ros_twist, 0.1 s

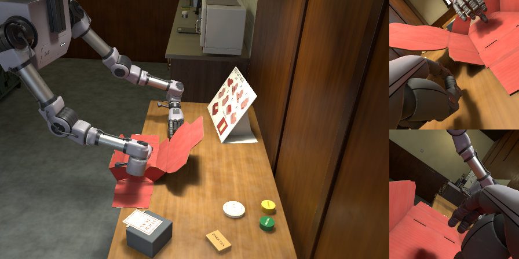R 422 -3 831, -15 58 -80, -10 80 59, 51, tips 15 14 124, 23 80 126, 5 80 125, -14 81 122, -36 84 110. L 504 298 794, 10 -32 -94, -28 90 -34, 0, tips 33 -78 95, 26 -110 121, 5 -40 64, -11 -37 58, -27 -36 55. Base. Camera 878 -1340 1763, -14 86 -49, 98 18 5

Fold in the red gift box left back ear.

right_twist: {linear: {x: 0.004, y: -0.003, z: -0.030}, angular: {x: 0.00, y: 0.00, z: 0.00}}
right_gripper: {position: 0.053}
right_thumb: {thumb_x: 0.000, thumb_y: 0.000, thumb_z: 0.000}
right_index: {index_x: 0.000, index_y: 0.000, index_z: 0.000}
right_middle: {middle_x: 0.000, middle_y: 0.000, middle_z: 0.000}
right_ring: {ring_x: 0.000, ring_y: 0.000, ring_z: 0.000}
right_little: {little_x: 0.000, little_y: 0.000, little_z: 0.000}
left_twist: {linear: {x: 0.000, y: 0.000, z: 0.000}, angular: {x: 0.00, y: 0.00, z: 0.00}}
left_gripper: {position: 0.000}
left_thumb: {thumb_x: 0.000, thumb_y: 0.000, thumb_z: 0.000}
left_index: {index_x: 0.000, index_y: 0.000, index_z: 0.000}
left_middle: {middle_x: 0.000, middle_y: 0.000, middle_z: 0.000}
left_ring: {ring_x: 0.000, ring_y: 0.000, ring_z: 0.000}
left_little: {little_x: 0.000, little_y: 0.000, little_z: 0.000}
cmd_vel: {linear: {x: 0.000, y: 0.000}, angular: {z: 0.00}}
